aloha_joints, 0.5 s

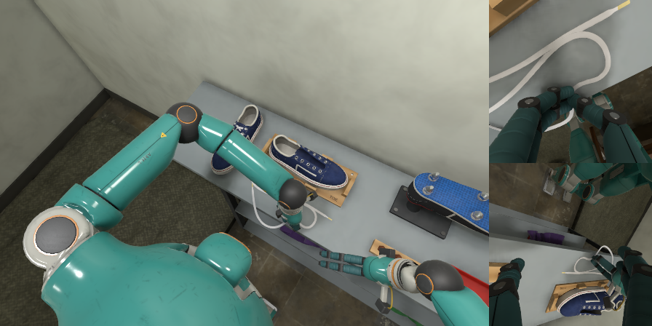R joints 59 93 -69 128 109 -50 -76, 311 -241 904, -4 47 -88, -40 80 45, 126, tips 0 -75 146, 12 74 147, -12 74 147. L joints 90 21 -96 94 -99 67 -29, 358 -47 796, 0 0 -100, -54 -84 0, 0, tips 0 5 144, 12 -3 146, -12 -3 145. Torso joints 485. Base. Camera 144 -131 1693, 31 31 -90, 54 -84 -10
[1.566, 0.361, -1.669, 1.641, -1.728, 1.173, -0.504, 0.00, 0.000, 0.005, 0.144, 0.012, -0.003, 0.146, -0.012, -0.003, 0.145, 1.023, 1.627, -1.208, 2.229, 1.899, -0.879, -1.332, 1.00, 0.000, -0.075, 0.146, 0.012, 0.074, 0.147, -0.012, 0.074, 0.147, 0.485, 0.000, 0.000, 0.000]

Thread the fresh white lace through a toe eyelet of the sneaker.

[1.537, 0.456, -1.668, 1.731, -1.763, 1.176, -0.197, 0.00, 0.000, 0.000, 0.142, 0.012, 0.000, 0.144, -0.012, 0.000, 0.144, 1.023, 1.627, -1.208, 2.229, 1.898, -0.879, -1.332, 1.00, 0.000, -0.075, 0.146, 0.012, 0.074, 0.147, -0.012, 0.074, 0.147, 0.485, 0.000, 0.000, 0.000]
